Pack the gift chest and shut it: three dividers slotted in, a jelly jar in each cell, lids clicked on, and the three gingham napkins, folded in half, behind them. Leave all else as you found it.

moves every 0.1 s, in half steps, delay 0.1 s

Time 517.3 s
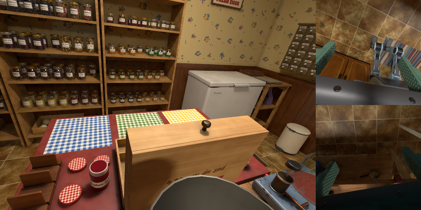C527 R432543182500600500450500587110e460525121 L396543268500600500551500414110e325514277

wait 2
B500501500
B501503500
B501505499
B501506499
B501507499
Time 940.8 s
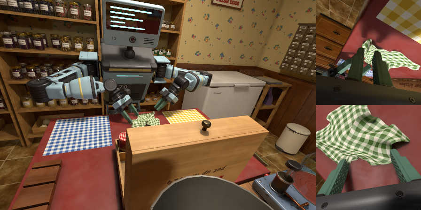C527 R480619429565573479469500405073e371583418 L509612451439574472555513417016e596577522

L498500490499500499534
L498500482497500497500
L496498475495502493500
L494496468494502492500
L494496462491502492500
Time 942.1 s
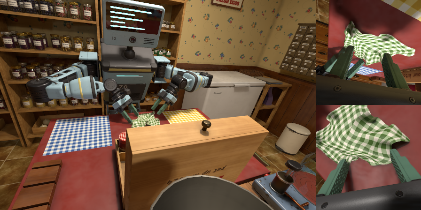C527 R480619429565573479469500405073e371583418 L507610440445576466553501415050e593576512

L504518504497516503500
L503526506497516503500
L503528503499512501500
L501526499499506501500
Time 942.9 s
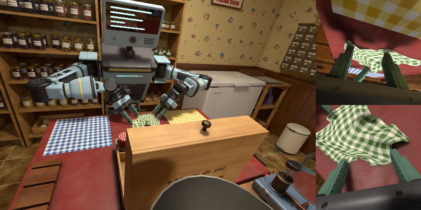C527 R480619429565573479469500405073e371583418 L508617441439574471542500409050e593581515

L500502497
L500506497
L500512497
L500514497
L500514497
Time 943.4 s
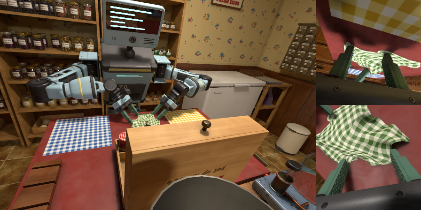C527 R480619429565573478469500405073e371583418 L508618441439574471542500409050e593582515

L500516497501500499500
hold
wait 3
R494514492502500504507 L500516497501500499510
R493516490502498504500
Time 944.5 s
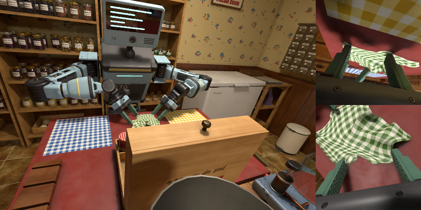C527 R479619428567573483476500403078e368583419 L509618440438573471542500409058e593582515

R485520489500490506500 L501520501501504496500
R485520489502492507500 L501520501501504496500
hold
hold
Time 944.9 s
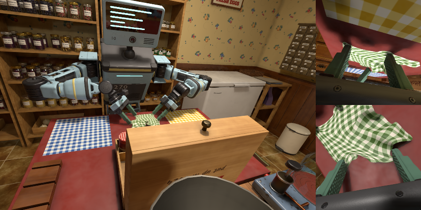C527 R478619428568573487482500402079e366582420 L509618440438573472541500409059e593582515

R491520492500500506500
hold
hold
hold
R491520492500500508507 L503520503503504494511
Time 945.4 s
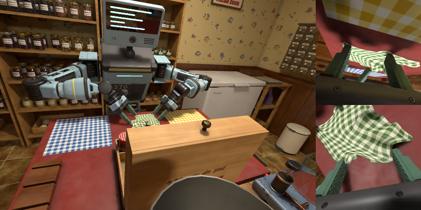C527 R478619428568572488483500402079e365582420 L509618440438573472541500409059e593582515

R488522492500498508500 L504520501
R488520495502494507500
R486520495502490507500 L500520506503504497500
R483520492499488507500 L502520504
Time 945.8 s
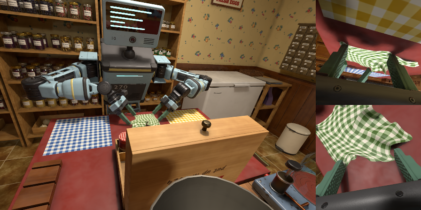C527 R477619427568572491487500401085e364582420 L509618440437573472540500408069e593582515

R481522491500490508500 L504520504503506494500
R483520492500490508500
R484520494499490507500
hold
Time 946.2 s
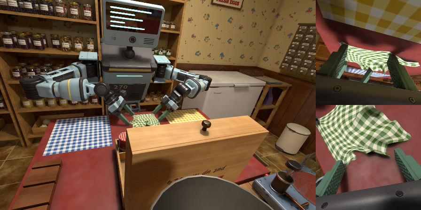C527 R475619427569573496493501400086e362582421 L509618440437573473539500408069e593583515

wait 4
R491518495
R494516495
R498512496
R501508496
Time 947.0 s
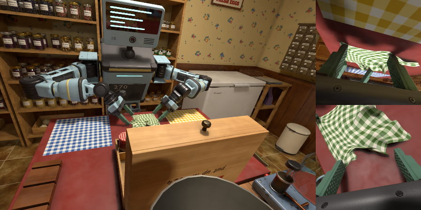C527 R475619427568573497495501400086e362581421 L509618440437573473539500408069e593583515

R501498496
R500488497
R501486499
hold
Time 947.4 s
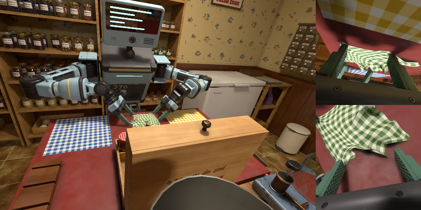C527 R475618426567574496494500400086e362580421 L509618440437573473539500408069e593582515

hold
hold
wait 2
R504502498
hold
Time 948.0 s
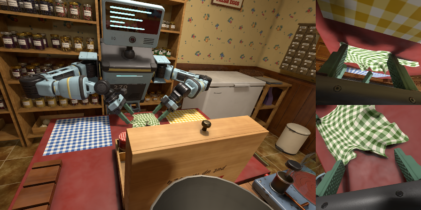C527 R475617426567574496495500400086e363580421 L509618440437573473539500408069e593582515

hold
hold
R509490505500492500480
R516478512500482500500
R519474512500480500500
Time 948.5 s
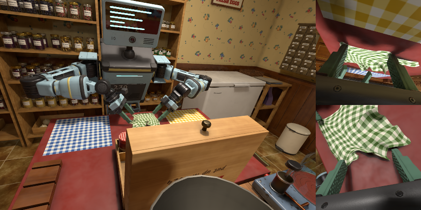C527 R477615427567574499499500400071e364580420 L509618440437573473539500408069e593582515

R517478511500482500500
R513486507500488500500
hold
hold
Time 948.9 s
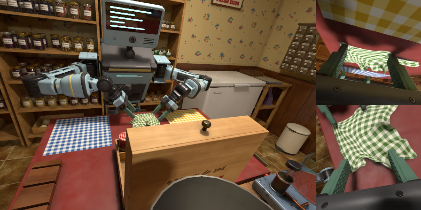C527 R480611429566574506510499401066e367578419 L509618440437573473539500408069e593582515

hold
R500514500
R500528500e496508502
R500532500503500500500e496508502
R500528500e496510502
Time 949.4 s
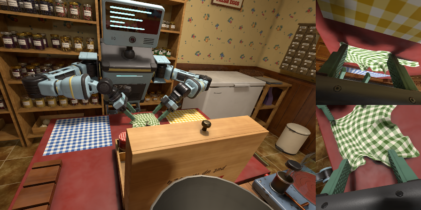C527 R479615429566574507510500401066e367579419 L509618440437573473539500408069e593582515

R500518500e496508502
Re499506501
hold
hold
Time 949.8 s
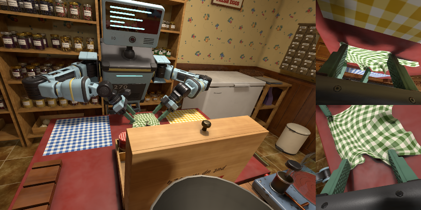C527 R479618430567574507510501401066e367580419 L509618440437573473539500408069e593582515

R501502499
R501506499
R501512499
R501512499
R501512499
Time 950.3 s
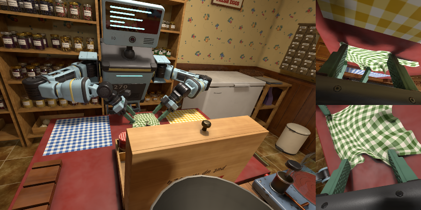C527 R479619430567574507510500401066e366581419 L509618440437573473539500408069e593582515

R501516499
hold
R501518499
R501520499
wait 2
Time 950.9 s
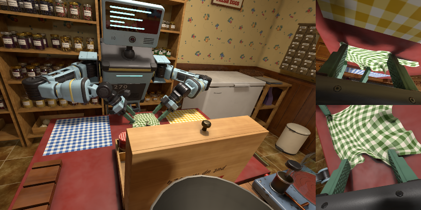C527 R479619430568573507510500401066e366582420 L509618440437573473539500408069e593582515

R501520499500500503509 L503520503503504497508
R500520497
R497520497502496504500 L506520503
R492520500500492506500
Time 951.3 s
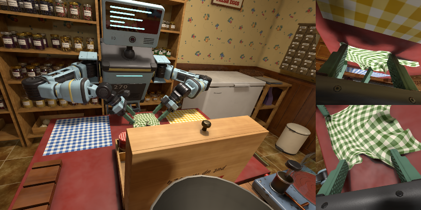C527 R479619429568573507510500401074e365582420 L510618440437573474538500408069e593582515

R489520498500492506500 L507520501
R486520495500492506500 L506520503504504496500
R484522494500492506500
R484522494500494506500
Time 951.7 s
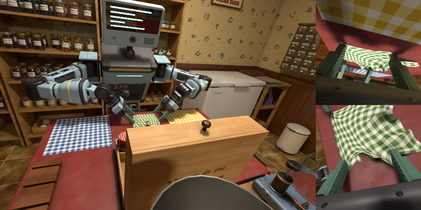C527 R478619429568572512517500401075e364582420 L510618440436573475537500407076e593583515

R486522492
hold
hold
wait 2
R488522492500500508509 L504520501504502496510
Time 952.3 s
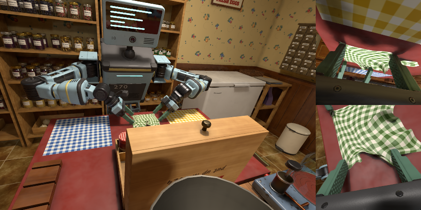C527 R478619429569571513518500402075e363583421 L510618440436572475537500407076e593583515

R486522492500498508500
R484522491 L506520500
R484522491500496508500
R483522489500494508500 L507520498
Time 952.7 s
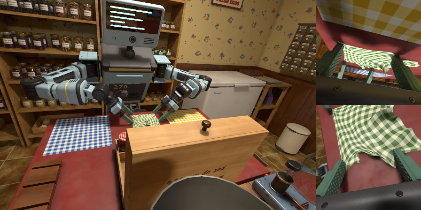C527 R477619428568572514520500402083e363583421 L510618440436573475536500407084e593583515

R481522488500494508500
R481522488500496508500 L508520497
R483522489500498508500
R484522491500498508500 L508520497504500496500
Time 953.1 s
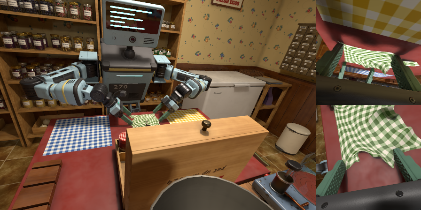C527 R475619428568572517524500403084e361583422 L510618440436572476536500407084e593583515

hold
hold
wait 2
R488522492499500507509 L508520497504500496510
R487522491
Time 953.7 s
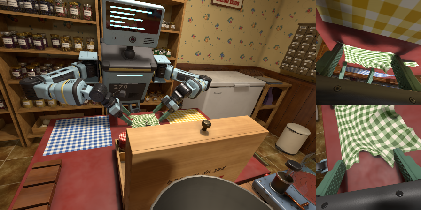C527 R474619428567572517525500403084e361583422 L510618440435572476535500406084e593583515

R484522494500496508500
R481522494498494509500 L510520495
R480522492498494509500
R480520489499494507500 L510520495504500493500
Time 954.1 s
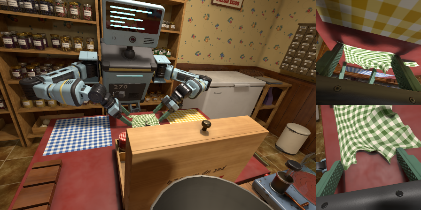C527 R473619427567572518526500403093e360583422 L510618440435572476534500406087e593583515

R480522489499494507500
R480522489
L508520497
hold
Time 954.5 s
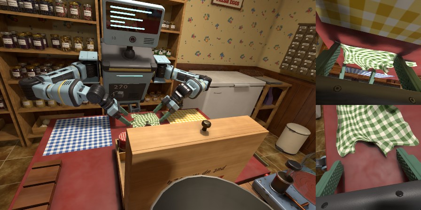C527 R472619426567572520529500404093e359584423 L511618440436573477534500406092e593583514

hold
hold
hold
R487522491499498510509 L507520495504500496509
R484522491
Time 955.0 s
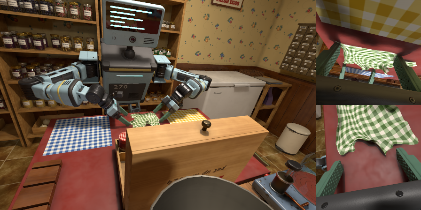C527 R471619426567572521530500404093e359584423 L511618440436573477534500406092e593583514

R483522489499498507500 L507520495
R481522491499496507500 L507520495
R478522488499494507500 L508520494
R475522488499494507500 L510520495
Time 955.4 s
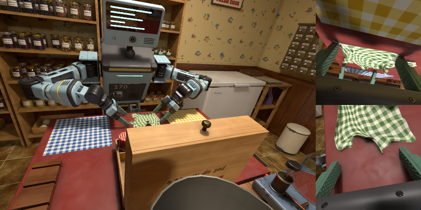C527 R470619425566572522532500405101e358584423 L511618440436573477534500406099e593583514

R477522487
R478522488499496510500 L510518495
L510518495504500496500
hold
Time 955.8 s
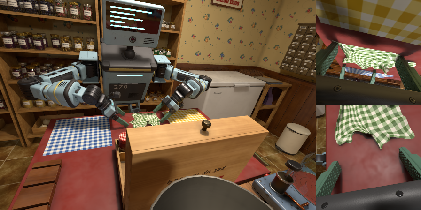C527 R468619425566571524534500406101e357584424 L511618440435573477533500406100e593583514

hold
hold
R493518493
R498514496 L508520494
R504510496
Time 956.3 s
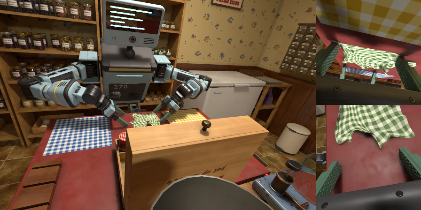C527 R468619425565572524535500406101e357584424 L511618440435573477533500406100e593583514

R510504498
R517490502
R520478505
R513482501
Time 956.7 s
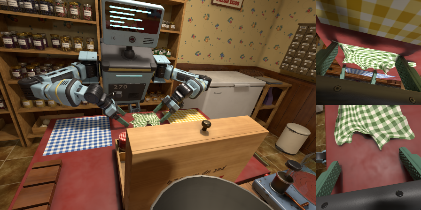C527 R470617425563574523534500406102e361582422 L511618440436573478533500406100e593583515

hold
R503502497
hold
hold
hold
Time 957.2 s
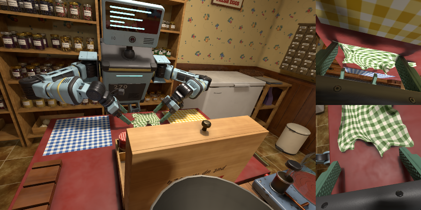C527 R471616425563574524534501406102e361582421 L511618440436573478533500406100e593583515

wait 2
R501504496
hold
R503502497
hold
R504500498500500503463
R508500500499504507500
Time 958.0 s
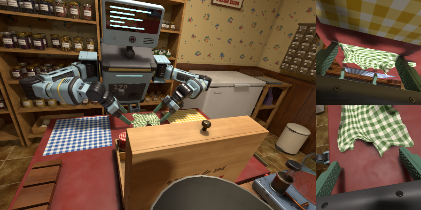C527 R471616425563574524534501406102e361582421 L511618440436573478533500406100e593583515

R513500504496506513500
R519498509494508519500
R523496510493512526500
R526494513493514529500
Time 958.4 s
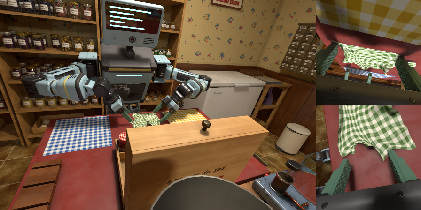C527 R475615428553583516528501404065e370576418 L511618440436573478533500406100e593583515

R526494510493514529500
R523494510491512527500
R519494509494510521500
R513498507496506516500
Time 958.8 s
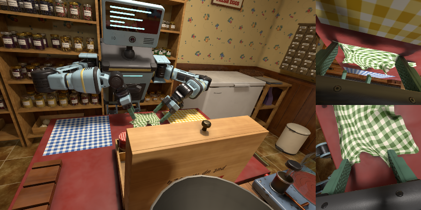C527 R479613430539592508519500402065e381569415 L511618440436573478533500406100e593583515

R509500502498504509500
R506500500
hold
hold
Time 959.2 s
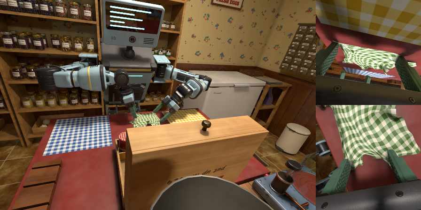C527 R480613431534594505516500401065e387566415 L511618440436573478533500406100e593583515

R501514496
R501524496501500501500e500502500
R501528496501502501500e503506500
R503524497
R503518497
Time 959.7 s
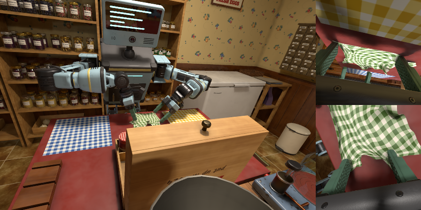C527 R480617431533594505516500401065e387568415 L511618440436573478533500406100e593583515

hold
L508518494
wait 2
R500506497
R500512497
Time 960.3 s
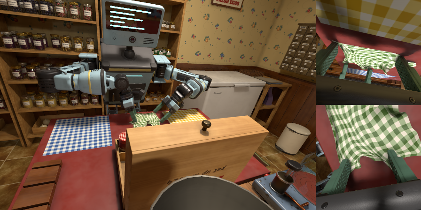C527 R480618431533594505516500401065e387568415 L511618440436573478533500406100e593583515

R503516497
R503516497
R503522497
R503528497
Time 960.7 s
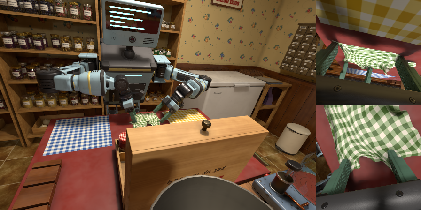C527 R480619431534594506516500401065e386569415 L511618440436573478533500406100e593583514

R503532497 L508520494
R503534497
hold
hold
R503536497
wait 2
R503536497500500503508
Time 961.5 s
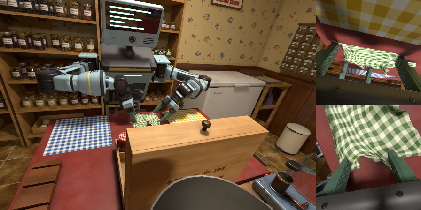C527 R480620431535594506516500401065e386570415 L511618440436573478533500406100e593583514

R498534496500498503500
R494536495500496503500
R490536493500494503500
R484536491500492506500
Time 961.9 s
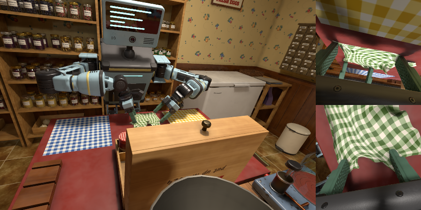C527 R480619431536593506517500401070e385570415 L511618440435573477533500406100e593583514

R481536488500490506500
R478538485500492506500
R477538484499496507500
R481538485499498510500
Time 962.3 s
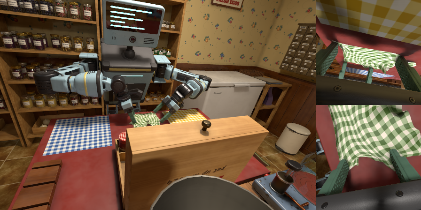C527 R479619430537592509524500403072e382571415 L511618440435573477533500406100e593583514

R482538487
hold
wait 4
R481538485499500510512
R478538485
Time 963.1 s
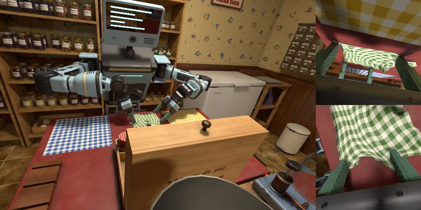C527 R479619430537592510525500403072e382572415 L511618440435573477533500406100e593583514

R477540484
R478540488499496510500
R473538486498494511500
R468538484498494511500
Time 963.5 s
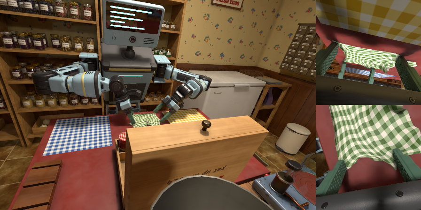C527 R477619429537592510526500403083e380572415 L511618440435573477533500406100e593583514

R467540483499494510500
R470538483498494511500
R470540483499494513500
R474540484
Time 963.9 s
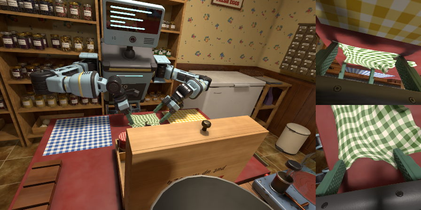C527 R475619428537592511529500404084e378572416 L511618440435573477533500406100e593583514

R475538485498498511500
hold
hold
hold
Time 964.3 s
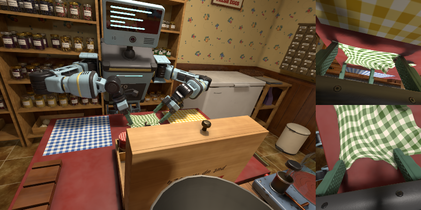C527 R474619428537592512532500405084e377572416 L511618440435573477533500406100e593583514

R480540487498500511512
R477542487
R474542484498498511500
R473542488498494511500
R470544486498494511500
